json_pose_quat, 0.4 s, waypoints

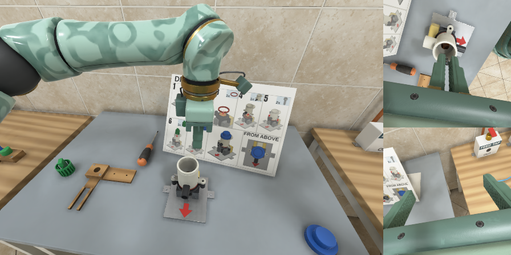R 432 -422 390, 77 -8 -64, -8 -100 3, 110. L 468 34 226, -1 1 -100, -100 -10 1, 8. Base. Head 8 39. Camera 193 11 487, 77 10 -63, 13 -99 0
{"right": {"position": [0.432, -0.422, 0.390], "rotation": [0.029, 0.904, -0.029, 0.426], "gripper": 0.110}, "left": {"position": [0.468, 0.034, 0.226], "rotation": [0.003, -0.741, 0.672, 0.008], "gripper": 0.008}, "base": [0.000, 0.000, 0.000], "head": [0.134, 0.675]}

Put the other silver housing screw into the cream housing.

{"right": {"position": [0.433, -0.422, 0.389], "rotation": [0.028, 0.904, -0.028, 0.426]}, "left": {"position": [0.465, 0.008, 0.149], "rotation": [-0.001, -0.713, 0.702, 0.004], "gripper": 0.000}}
